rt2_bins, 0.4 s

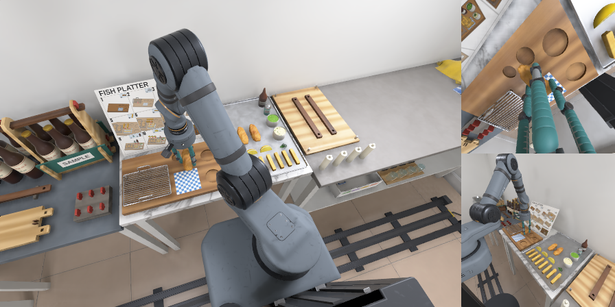R 493 194 71, 1 0 -100, 2 -100 0, 50. Base. Camera 8 150 803, 53 -15 -84, -27 -96 0

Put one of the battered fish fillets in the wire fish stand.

0 95 202 134 129 129 129 166 128 128 128
